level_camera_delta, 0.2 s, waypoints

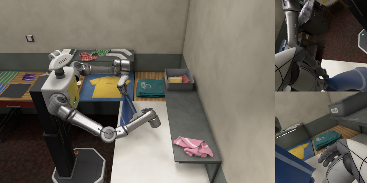R 28 1186 1258, -71 55 44, 53 0 85, 56, tips 13 15 134, 25 87 135, 6 87 135, -11 88 132. L -95 1030 1332, 36 92 -13, 64 -14 75, 0, tips 17 -44 134, 28 -57 136, 5 -57 135, -11 -54 129. Base. Camera 1485, 0 61 80, 100 0 0

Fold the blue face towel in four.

R490505509500491501501t500500500i500500500m500500500r500500500 L492498490500500500500t504468484i493520490m500509495r500500500 B500500500
